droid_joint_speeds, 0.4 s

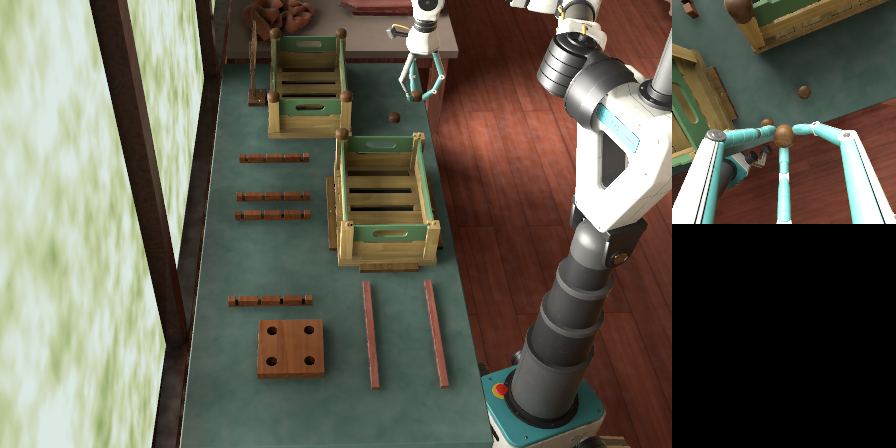R joints 103 134 -99 105 -99 91 -49, 113 -652 138, 0 -1 -100, -94 -35 1, 28, tips 0 -20 199, 19 10 199, -17 10 199. Torso joints 415. Base. Camera 949 829 1328, -27 -65 -71, -93 36 2

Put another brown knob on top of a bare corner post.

[0.02, -0.14, 0.04, 0.59, 0.08, 0.14, 0.57, 0.92, 0.000, 0.000, 0.000, 0.000, 0.000, 0.000, 0.000, 0.000, 0.000, 0.000, 0.000, 0.000, 0.000]
